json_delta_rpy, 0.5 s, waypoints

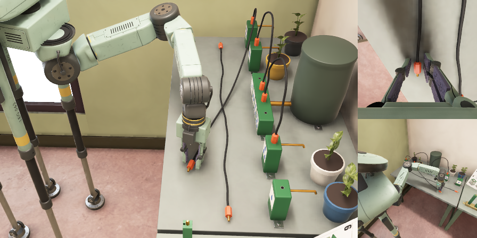R 705 -121 19, 0 -5 -100, 100 -2 0, 30. Base. Camera 939 -894 905, -25 70 -67, 95 33 -1

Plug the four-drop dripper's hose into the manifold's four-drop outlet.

{"arm": {"grip": 0.00}}
